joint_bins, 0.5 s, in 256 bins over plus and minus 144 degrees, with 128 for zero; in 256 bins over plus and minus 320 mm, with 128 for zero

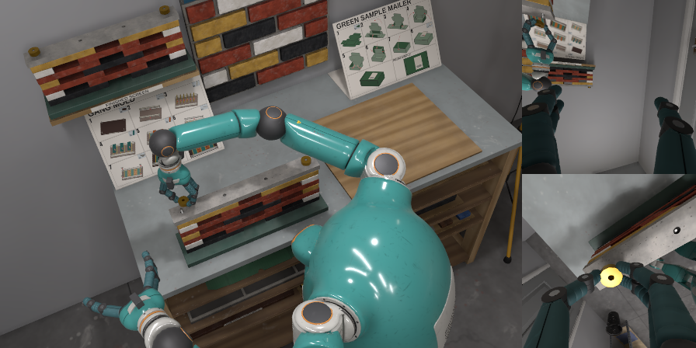R joints 111 29 -72 55 100 -100 -146, 553 -21 239, 0 0 -100, -95 -31 0, 20, tips 0 -18 144, 12 17 146, -12 20 146. L joints 93 130 -61 125 -51 25 83, 433 348 461, 88 -41 -24, 42 91 0, 126, tips 0 75 145, 12 -74 147, -12 -74 147. Torso joints 477. Base. Camera -159 679 1421, 34 -55 -76, -90 -42 -10

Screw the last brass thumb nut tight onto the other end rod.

128 126 128 125 127 128 127 9 128 128 129 128 128 128 128 128 128 128 128 128 128 128 128 128 255 128 128 128 128 128 128 128 128 128 128 128 128 128
